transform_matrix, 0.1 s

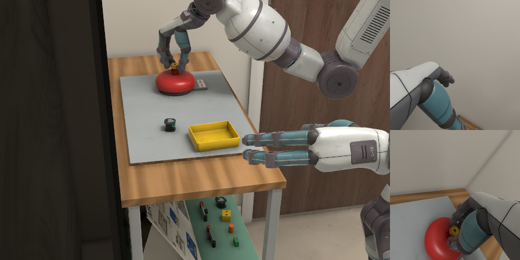R 613 -468 90, 1 3 -100, 49 -87 -2, 27, tips 21 34 153, 34 81 155, 9 82 154. L 627 240 243, 38 -86 -33, -92 -35 -16, 119, tips 21 13 152, 30 -130 154, 6 -130 154. Base. Camera 992 884 684, -27 -82 -51, -95 31 0
right matrix: 0.870 0.493 0.011 0.613 0.492 -0.870 0.029 -0.468 0.024 -0.020 -1.000 0.090; gripper: 0.027; thumb: 0.021 0.034 0.153; index: 0.034 0.081 0.155; middle: 0.009 0.082 0.154
left matrix: -0.024 -0.924 0.381 0.627 -0.367 -0.346 -0.863 0.240 0.930 -0.161 -0.331 0.243; gripper: 0.119; thumb: 0.021 0.013 0.152; index: 0.030 -0.130 0.154; middle: 0.006 -0.130 0.154
base: 0.000 0.000 0.000

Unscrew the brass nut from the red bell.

right matrix: 1.000 0.026 -0.002 0.615 0.026 -1.000 0.012 -0.468 -0.001 -0.012 -1.000 0.090; gripper: 0.028; thumb: 0.022 0.034 0.153; index: 0.034 0.082 0.155
left matrix: -0.024 -0.924 0.381 0.627 -0.366 -0.346 -0.864 0.240 0.930 -0.160 -0.330 0.242
